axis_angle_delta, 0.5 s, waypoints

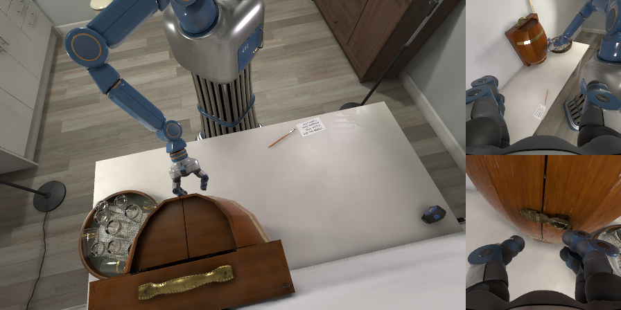R 321 -621 231, 67 -47 -58, -58 -82 0, 50, tips 0 -37 116, 14 34 117, -15 36 117. L 381 96 716, -3 -87 -50, -98 12 -16, 115, tips 0 72 116, 15 -71 117, -15 -71 117. Camera 599 -697 994, -27 31 -91, 83 55 -6

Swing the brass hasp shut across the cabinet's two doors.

right position: 0.6 -0.6 0.0; rotation: -0.61 0.07 -0.79 0.1; gripper: 5.1; thumb: 0.0 0.0 0.0; index: 0.2 0.2 0.1; middle: 0.0 0.0 0.0
left position: 0.1 0.0 0.0
